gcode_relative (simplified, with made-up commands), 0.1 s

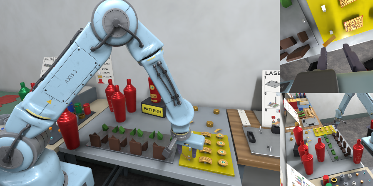R 344 -402 65, 22 -3 -97, -17 -99 -1, 40. Base. Camera -195 -453 500, 88 33 -34, 32 -94 -8

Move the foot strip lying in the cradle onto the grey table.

G91 G1 X-0.2 Y5.7 Z8.8 A1.2 B4.0 C-5.7 S39.6
